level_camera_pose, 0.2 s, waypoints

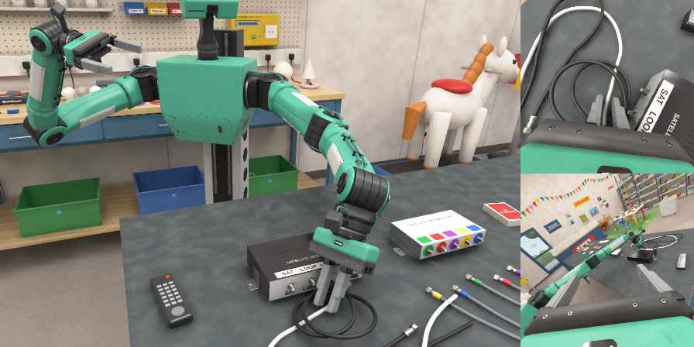R -331 114 956, 94 19 -29, -34 31 -89, 110. L 123 475 532, -30 86 -40, -69 9 72, 18. Camera 492, 1 40 92, 100 -1 0
R417529489594519471466531411110 L531619383470586460431509572018

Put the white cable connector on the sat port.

hold
